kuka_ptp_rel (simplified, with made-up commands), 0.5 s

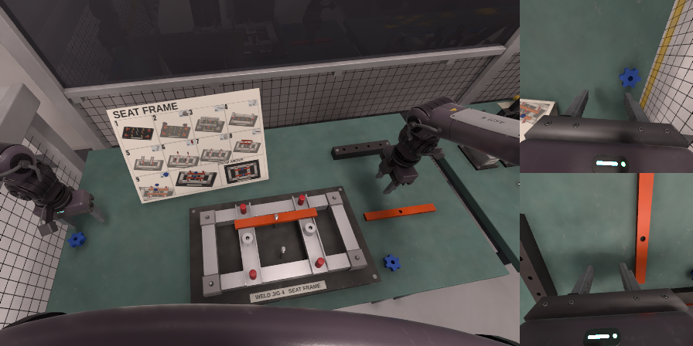R joints 82 40 -117 58 -58 11 12, 565 -361 43, 0 0 -100, -98 -19 0, 48. L joints 78 78 -112 85 -56 0 114, 398 509 44, 0 0 -100, -28 96 0, 66. Torso joints 884. Base. Head 3 56. Camera 134 10 712, 56 2 -83, 5 -100 0

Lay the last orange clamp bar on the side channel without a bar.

R: PTP_REL {A1 -0.23, A2 -2.32, A3 -0.27, A4 -2.80, A5 -0.72, A6 1.10, A7 -0.15}
L: PTP_REL {A1 3.22, A2 -2.42, A3 -4.76, A4 -3.09, A5 0.99, A6 2.53, A7 0.05}
SET_torso({t1 -2.5})
SET_base({forward -72.0, left -62.6, turn_left 0.15})
